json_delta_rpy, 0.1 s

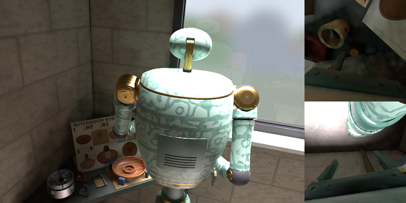R 179 -157 39, 0 1 -100, 0 100 1, 110. L 471 154 87, 22 -19 -96, 65 76 0, 56. Base. Camera -941 53 953, 92 8 -38, 11 -99 5

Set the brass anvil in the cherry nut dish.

{"left": {"position": {"x": 1.6, "y": -2.4, "z": -6.0}, "rotation": {"roll": -0.1, "pitch": -0.2, "yaw": -0.3}}}
